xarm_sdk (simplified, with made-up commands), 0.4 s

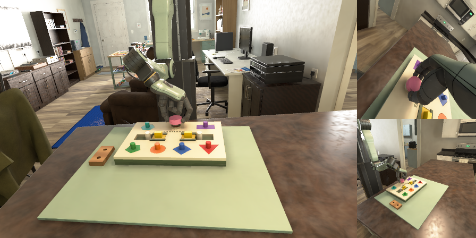R 462 81 84, 0 0 -100, -1 100 0, 45, tips 20 23 148, 31 88 150, 8 87 150, -14 52 68. Base. Camera 1224 211 426, -90 -14 -41, -12 99 -7
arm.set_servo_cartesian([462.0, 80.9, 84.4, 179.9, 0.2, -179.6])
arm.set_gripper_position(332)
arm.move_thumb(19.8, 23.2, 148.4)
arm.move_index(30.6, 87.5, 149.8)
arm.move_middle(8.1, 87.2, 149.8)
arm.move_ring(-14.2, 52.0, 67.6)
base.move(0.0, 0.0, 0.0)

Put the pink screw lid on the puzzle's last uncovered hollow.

arm.set_servo_cartesian([461.6, 79.9, 76.3, 180.1, -0.2, -178.8])
arm.set_gripper_position(224)
arm.move_thumb(20.1, 32.5, 147.5)
arm.move_index(30.0, 82.4, 149.0)
arm.move_middle(8.0, 82.1, 148.6)
arm.move_ring(-14.3, 52.0, 67.6)
